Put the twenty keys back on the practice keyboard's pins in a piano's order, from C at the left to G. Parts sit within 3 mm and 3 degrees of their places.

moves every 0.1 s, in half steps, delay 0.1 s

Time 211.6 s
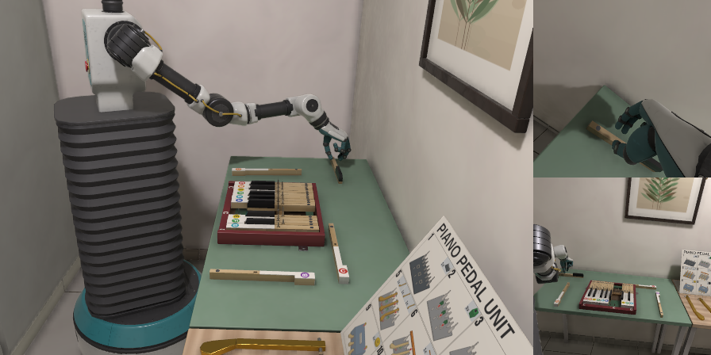C524 R562649637504600500600496501019t515530624i524564625m506564625r490540566l478539560e457602621

R498526500
R496520501
R496510501
R496504501
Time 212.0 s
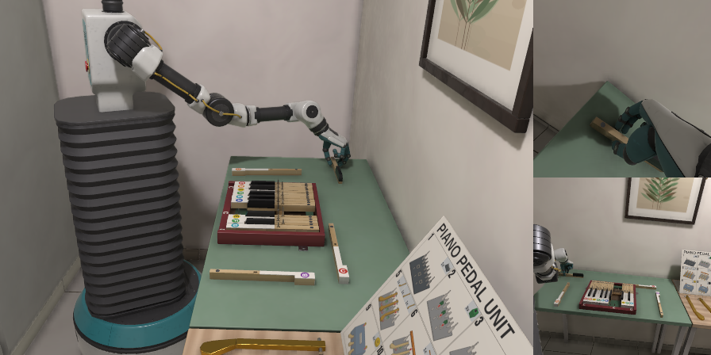C524 R562654637503600500600497501019t515530624i524564625m506564625r490540566l478539560e457601621

hold
hold
R498496500
Rt500504500i500496500m500496500
hold
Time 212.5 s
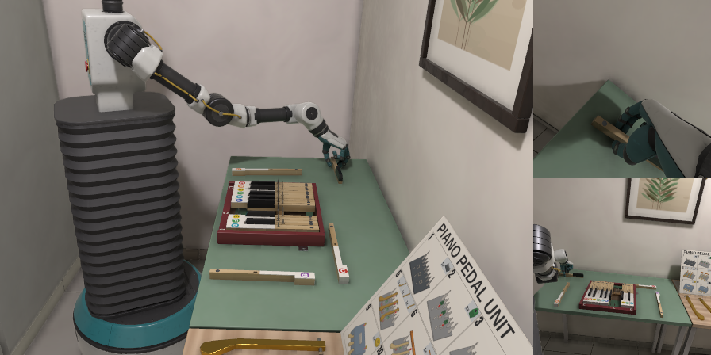C524 R562655637504600500600496501019t515530624i524564625m506564625r490540566l478539560e457601621

Rt500504500i500496500m500495500
Rt500504500i500496500m500495500
Ri500496500m500495500
Rt500499500i500495500m500501500
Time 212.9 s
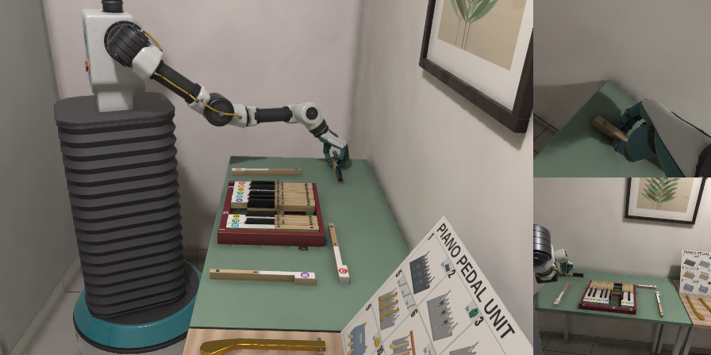C524 R562655637504600500600496501010t515534624i524559625m506558626r490540566l478539560e457601621

Rt500503499i499499500m500498499
Rt501510497i499498499m500496498r500500498l501500498
Rt501516495i499496498m500493497r500500497
Ri499494498l501501497
